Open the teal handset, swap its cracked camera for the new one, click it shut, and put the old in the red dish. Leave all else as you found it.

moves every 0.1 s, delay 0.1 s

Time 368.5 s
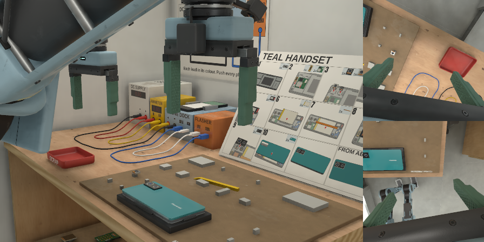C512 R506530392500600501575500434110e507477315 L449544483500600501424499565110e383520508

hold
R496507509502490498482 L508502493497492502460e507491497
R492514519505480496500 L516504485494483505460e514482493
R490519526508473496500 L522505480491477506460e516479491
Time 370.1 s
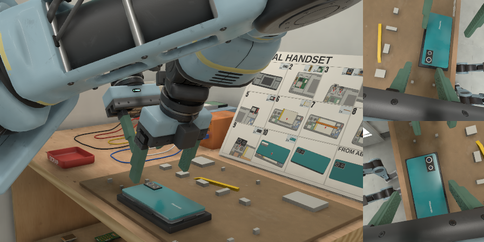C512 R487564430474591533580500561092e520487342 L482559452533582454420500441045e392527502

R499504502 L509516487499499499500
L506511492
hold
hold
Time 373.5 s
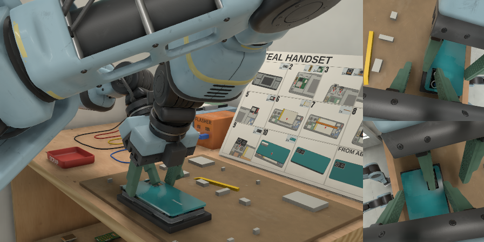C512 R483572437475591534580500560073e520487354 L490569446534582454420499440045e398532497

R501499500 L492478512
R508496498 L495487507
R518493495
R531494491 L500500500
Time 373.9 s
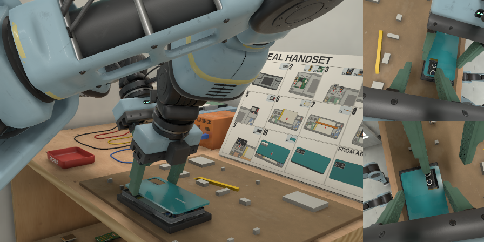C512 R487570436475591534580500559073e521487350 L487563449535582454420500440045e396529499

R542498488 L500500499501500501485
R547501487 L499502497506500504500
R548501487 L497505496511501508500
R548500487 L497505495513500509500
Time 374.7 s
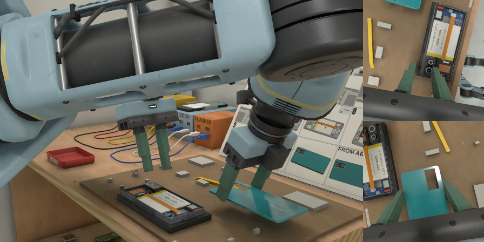C512 R527571425475591534580500560073e522498335 L485566446516597479420500440030e407518491

R528517493 L496505494513500509500
R515518496 L496505495513500509500
R506515498 L497505495512500509500
R501508500 L498503497507501506500
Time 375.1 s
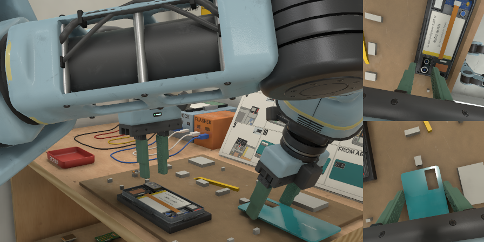C512 R535577423475591534580500560073e523502337 L484568443502600498420500440030e415513481

hold
hold
hold
R499503500500500501515
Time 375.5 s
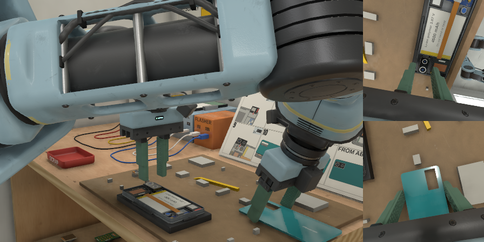C512 R535577423476591534580499559073e523502337 L483568443500600500420500440030e416513480

hold
hold
hold
R500502501
R497492501501500502500
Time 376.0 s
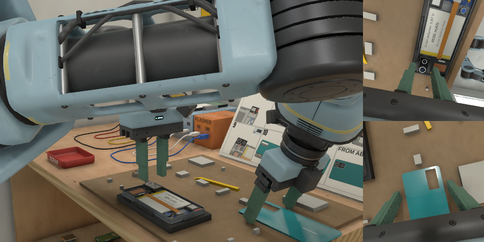C512 R535577423475591535580499559088e523502336 L483568443500600500420500440030e416513480

R490482501503500503475
R475477502504500504500
R460480503506500504500
R453488504507500505500
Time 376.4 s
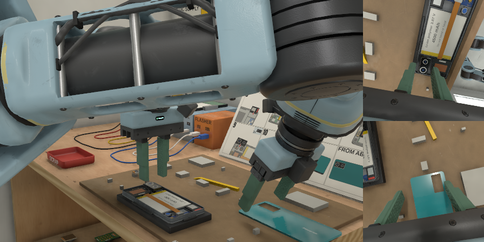C512 R527570424471588539580500559063e521501330 L483568443500600500420500440030e416513480

R451495504506500505500
R449498505506500505500
R449499504507500505500 L500501500500500500503
R455500503507500505500 L500503500
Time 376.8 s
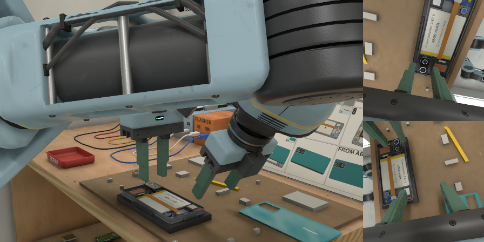C512 R503568426465580548581500559063e520502325 L483568443500600500420500440033e416513480

R461502504506500505500e500506498 L500506500500500500495
R473507506504500504500e502505505 L500507500
R484511506503500502500e503504507 L500507501
R492510503 L500506501
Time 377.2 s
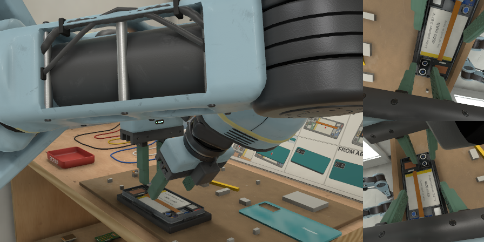C512 R490571428461575554581500559063e521504326 L483571443500600500420500440028e416514480

R498507501 L499506501
R500507500 L499506500
R500508500 L500504500
L501503500
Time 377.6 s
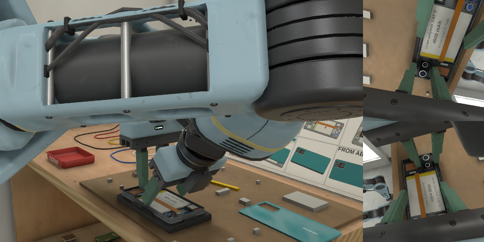C512 R489572428461574555581498559062e521504326 L483573443500600500420500440028e415515480

hold
R500508500
hold
L501503500500500500485
L501502500
L500501500
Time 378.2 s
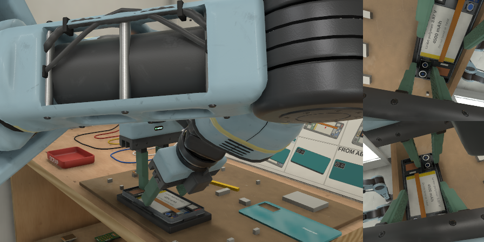C512 R489572428461574555581498559062e521505326 L483573443500600500420501440019e415515480

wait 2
L501499501500500500493
L501497501500500500504
L501495501
L501495500
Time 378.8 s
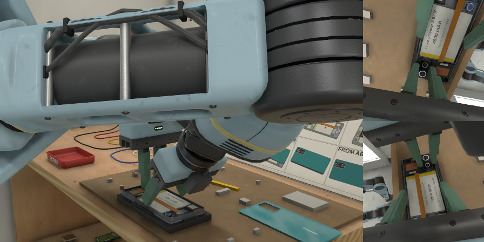C512 R489572428461574555581498559062e521505326 L483572443500600500420501440018e415515480

L500498500
hold
hold
hold
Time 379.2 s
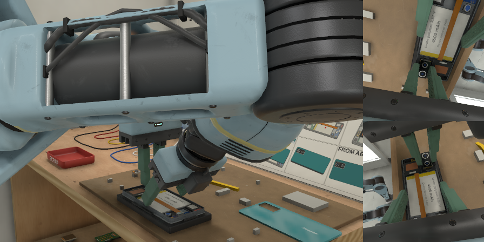C512 R490572428461574555581498559062e521505326 L483571443500600500420501440018e415514481

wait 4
L501501501
hold
hold
hold
R505499494496499500500 L504495509
R511490488494499499460 L508490520
R521483480494500496500 L512493534
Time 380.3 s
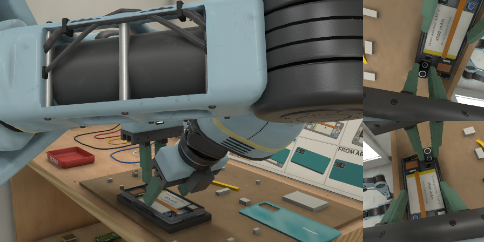C512 R492570426461576552580500560053e520504324 L485569448500600500420500440018e415513481

R528481472493500495500 L514502541
R534485468493500495500 L513514536
R536491468493500495500 L509523525
R535495468492500495500 L504523512
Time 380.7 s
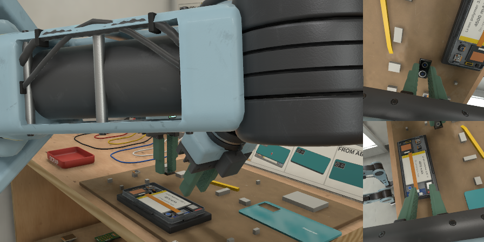C512 R506564413468584544581499559022e515507312 L489574463500600500420500440018e415516481

R532497471493500496500 L502517504
R526498476495500496500 L500509500
R520499482496500497500 L500503500
R511499491497500498500
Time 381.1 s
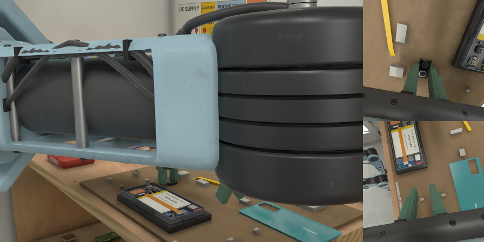C512 R518562402473589537581500559022e513510307 L490578464500600500420500440018e415519481

R504500497
hold
hold
R500501512500499500500 L500502500
R500502524500497500500 L500501500500500500514
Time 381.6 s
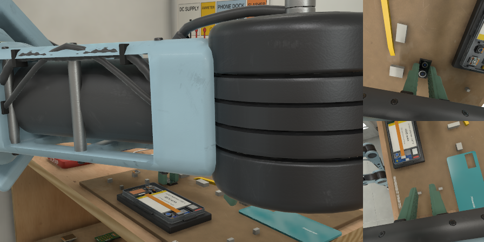C512 R518562402473589537581500559022e514509308 L490578464500600500420500440018e415519481

R500502535500496500500e516477536 L500501500500500500509
R500502541500496501500e517478545 L500499500
R499503546500496501500 L500490499499500500500
R499502548500496500500 L499481499498500499500
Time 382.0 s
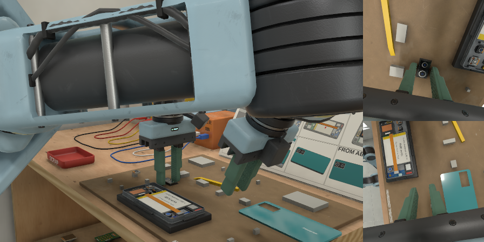C512 R518563418470589535577501564022e520499327 L490577463500600500420500440027e415517481

R499502548500495499500 L497478496494500496500
R500502548501495500500 L496479492489500493495
R500503548501496500500 L493483488487500491500
R500503547500496500500 L491488483487500490500
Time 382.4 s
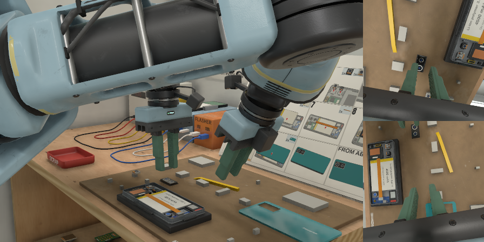C512 R518564439468589532572501569022e523495351 L489568461508599489420500440022e409516489

R500504544500496500500 L490493480486500490500
R500506538501496500500 L489496480486500491500
R500511525501497499500 L489498480486500491500
R500514514500498499500 L490499480487500491500
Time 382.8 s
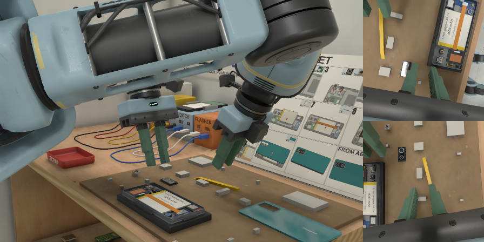C512 R517567457466589530567500574022e522498368 L484565452523593470420500440022e399523498

R500510505500499500500 L491504485487500491500
L494509490489500492500
L497508495493500495500
hold
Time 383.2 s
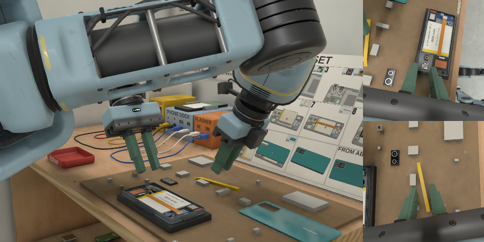C512 R517570459466589530566500575022e521499370 L481568447534583455420500440022e391531502

hold
hold
hold
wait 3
R499510500505500505503
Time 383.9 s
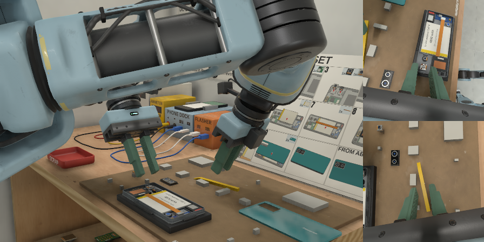C512 R517570459466589530566500575022e521499370 L481568446534582454420500440022e391532502

R498518500509500509500
R499520499507500507496
R500516500504500504500
R500509501 L499500500
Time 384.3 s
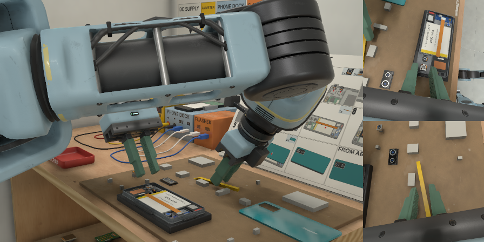C512 R516577459457582538566500575020e523508367 L481568446534582454420500440022e391532502

hold
hold
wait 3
R500503500
R500501500499500500480
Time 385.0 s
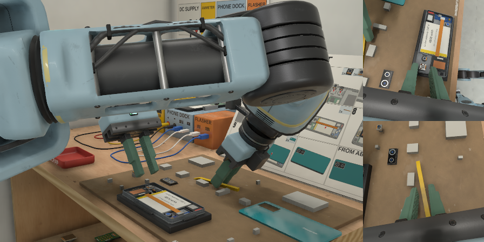C512 R516577459457582539566500575020e524508367 L481568446534582454420500440022e391532502

hold
hold
hold
R499499500
R499490500
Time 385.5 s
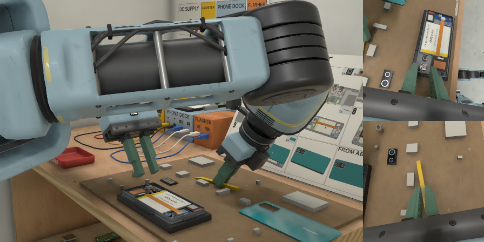C512 R517577459457582538566500575007e523508367 L481568446534582454420500440022e391532502

R499479499499500499500
R493471491496503496500
R485472481493505493500
R478479471492506492500
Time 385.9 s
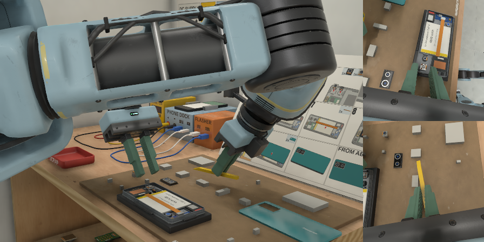C512 R514568457461585536569500573007e523498362 L481568446534582454420500440022e391532502

R474487465491506492500
R472492463491507492500
R472494463490507492500
R474496466490506493500
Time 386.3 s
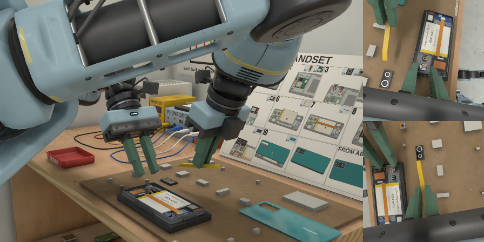C512 R503562441476593528576500565007e520485352 L481568446534582454420500440022e391532502

R477498471492505494500
R483505481494503496500
R489510491495502497500
R495508498
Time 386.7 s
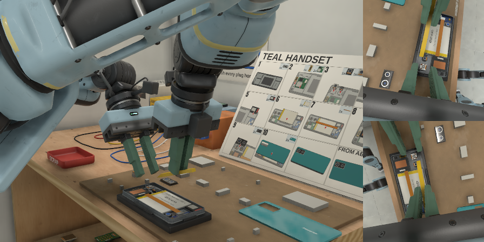C512 R494564430486597519580500560007e517479351 L481568446534582454420500440022e391532502

hold
hold
hold
R499503501 L502503496
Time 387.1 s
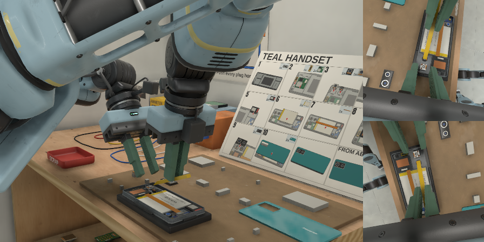C512 R494564430487597518580500560007e517479352 L481568446534582454420500440022e391532502

R498506501 L505506493
R498506501 L505509494
R499505501 L503509497
R499504501 L501505498
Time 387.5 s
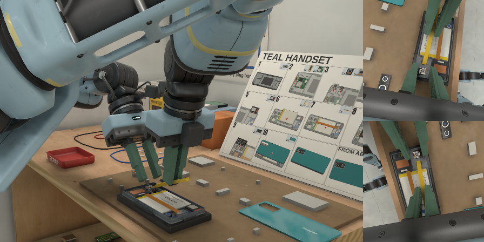C512 R493567431487597518580500560007e517479354 L483571444534582454420500440022e393533500

R499503501 L500502499
R499503502
R498503503
R497502504
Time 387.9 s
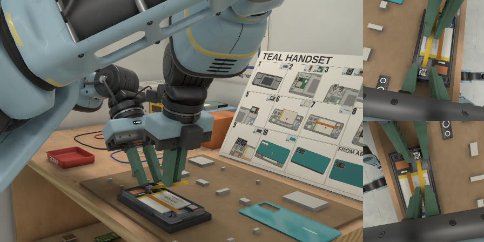C512 R492568432486597518580500560007e517479355 L483572444534582454420500440022e393533500

R497501504e500502505
R498501504e501504503
R498501503501500501500e502504499
R499502503504500502500e504509493
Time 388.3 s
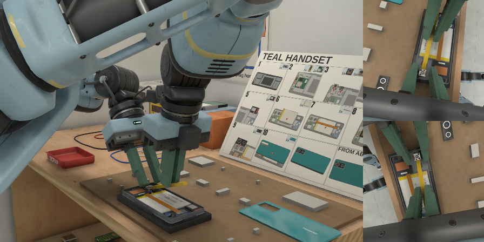C512 R492568432487598517580500559007e517480356 L483572444534582454420500440022e393534500

R499504502506500504500
R499504502508500506500
R499504501507500505500
R499502502506500504500
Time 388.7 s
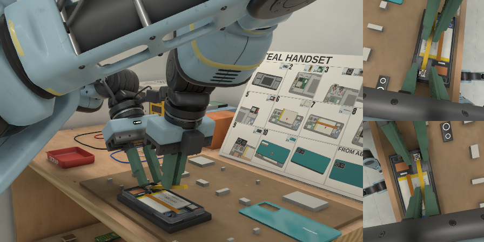C512 R492569432481595525580500560007e520485350 L483572444534582454420500440022e393534500

R498500503505500503500
R498499503504500503500
R497498503
R497499503503500502500
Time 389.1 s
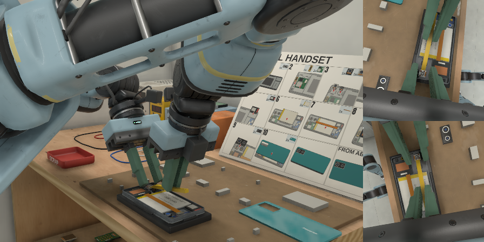C512 R492569432478593530580500560007e520487347 L483572444534582454420500440022e393534500

R498500503502500501500
hold
hold
hold
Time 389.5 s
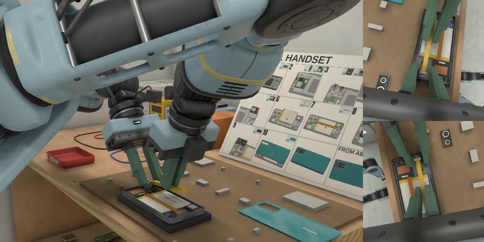C512 R492569433476592532580500560007e521488346 L483572444534582454420500440022e393534500

L500500500500499500487
hold
L500500500500500500500
hold
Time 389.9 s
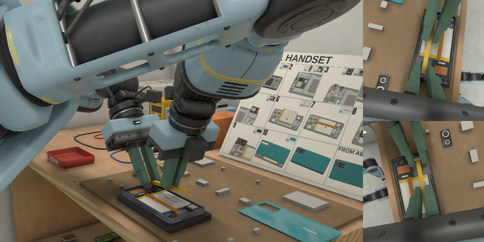C512 R492569433477592532580500560007e521488346 L483572444535582454420500440012e393534500

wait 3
R501500498
R503499496 L500499501
R504496494 L499496502
R505494493 L498493503
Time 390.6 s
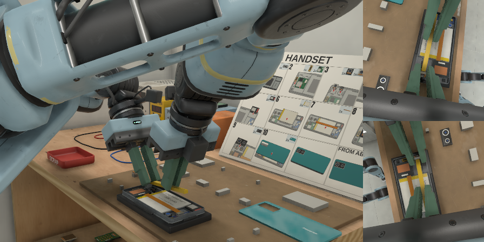C512 R493568431477592532580500560007e520488344 L483571444535582454420500440012e393534500

R506493492 L497491504
R505493493 L497491504
R503495495
L499499501
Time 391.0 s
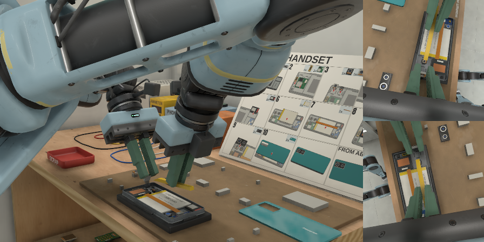C512 R495565428477592532580500559007e520489339 L481568445535582454420500440012e392532501

L500500500
Le501496500
hold
hold
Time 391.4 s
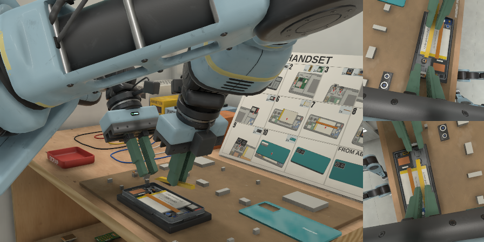C512 R495565428477592532580500560007e520489339 L481568445535582454420500440012e392531501

L496497507504500503500
L491494513509500507500
L489495516512500509500
R501499501 L488499517514500510500
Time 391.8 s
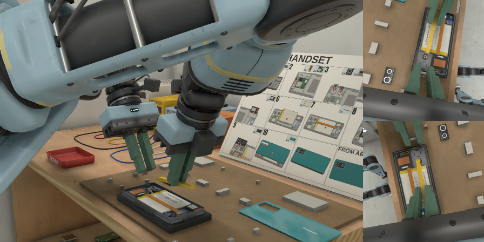C512 R495565428477592531580500560007e520489339 L479566449529588461420500440012e393525502

R508496506501498501500 L488501518514500510500
R516493514503496502500 L488503518514501510500
R522496526504495503500 L489509516514501511500
R526500536504494503500 L491514514514500511500
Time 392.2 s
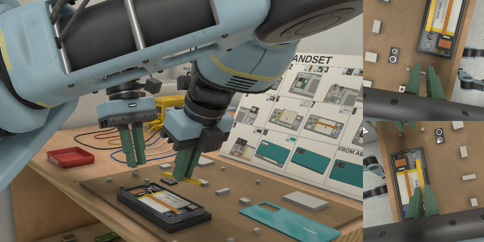C512 R500563433473591533578500563007e521490343 L473567457515597481420500440012e397517500

R527503541505493504500 L494518510513500510500
R527504542505493504500 L496521506512500508500
R526509540505494504500 L499519502508500505500
R523514536505495503500 L500515500
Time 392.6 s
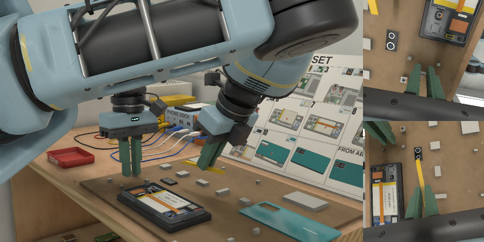C512 R511565450464587535571500571007e523497359 L471575460501600499420500440012e402517495

R516522524504496502500
R508526512502497502500 L499503499
R503523504
R500517501
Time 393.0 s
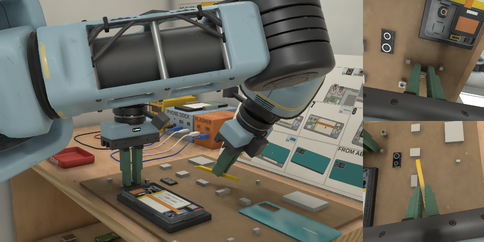C512 R517575459459583536566500575007e523506368 L471578460500600500420500440012e402518495

hold
R500503499
hold
R500501499500500500500
R500501499500500500514
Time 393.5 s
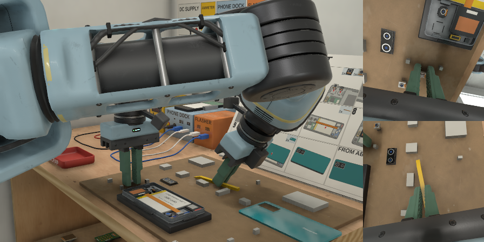C512 R517577460459584537566500575007e523507368 L471578460500600500420500440012e402518495

R500501499500500500513 L500501500
hold
hold
R501499501 L500501500500500500514
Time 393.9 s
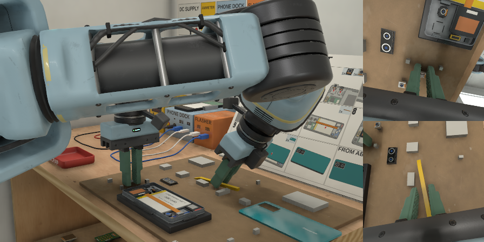C512 R516577459459584537566500575020e523507367 L471578460500600500420500440012e402518495

R501490500 L500501500500500500510
R501479498499500499540 L500498500
R508476485495502495540 L500486500500502500500
R516481470492504492540 L500476504500504500489
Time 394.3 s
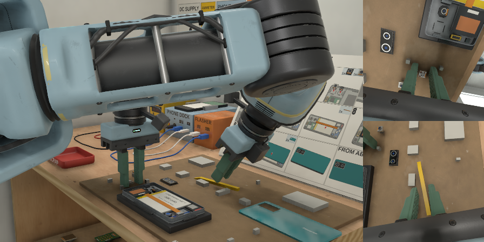C512 R518570457462586534567500574039e523502365 L471576460500600500419500441022e402517495

R521488461491505490540 L500481518500508500500
R523495458490505490538 L500493532500512500500
R524499458489505491500 L499502532500511500500
R525499457488505490500 L500505524500508500500
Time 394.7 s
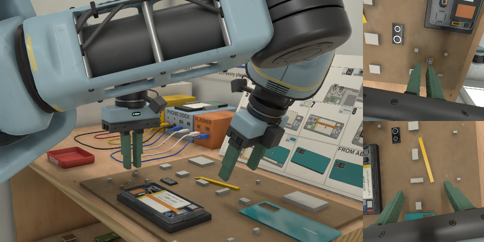C512 R527567441476594526572499569090e523494353 L471571470500600500412500452011e399514498

R524499457488505490500 L500504512500505500500
R523499458489505491500
R522499460489505492500
R520499464490504493500
